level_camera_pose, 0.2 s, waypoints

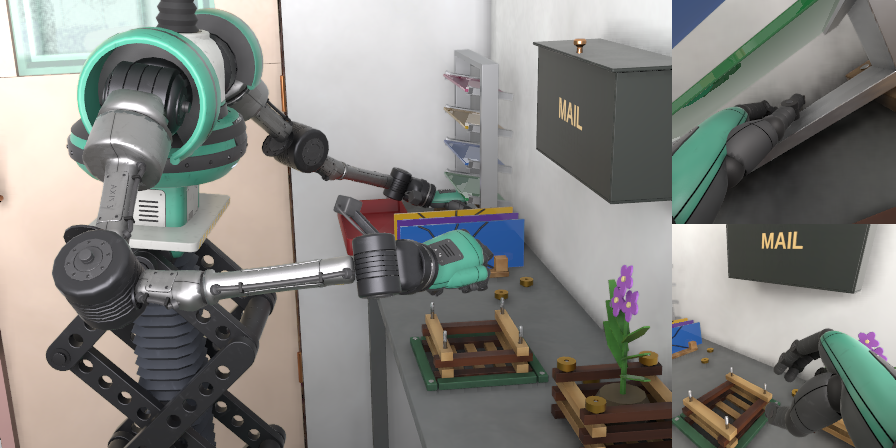R 137 429 1128, 12 71 70, 86 -43 28, 32, tips 15 23 125, 24 71 126, 6 70 125, -10 40 66, -22 39 59. L 307 651 2020, 49 87 -4, -87 48 -7, 10, tips 69 -88 87, 29 -109 119, 6 -117 127, -18 -110 121, -41 -94 104. Base. Camera 641, -1 29 96, 100 4 0
R534607532512571570586457528032t500500500i500500500m500500500r500500500l500500500 L577663755549587496413548493010t500500500i500500500m500500500r500500500l500500500 B500500500

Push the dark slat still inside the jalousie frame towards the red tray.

R534607532512571570586457528033r500500499 L576663755547588496412547494010i500499501
